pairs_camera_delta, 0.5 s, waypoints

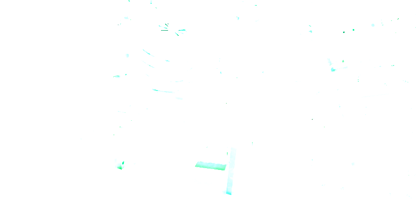R 316 -183 1102, 0 93 36, 79 -22 58, 128. L -31 -11 789, -1 93 36, 49 -31 82, 20. Base. Camera 403, 1 -93 -36

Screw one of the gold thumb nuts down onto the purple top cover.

R: position x=+0 y=+0 z=+0 | L: position x=+39 y=-21 z=-10 rotation rx=+0.4 ry=-52.7 rz=-20.6 grip=-8 | base forward=+0 left=+0 turn_left=+0.0
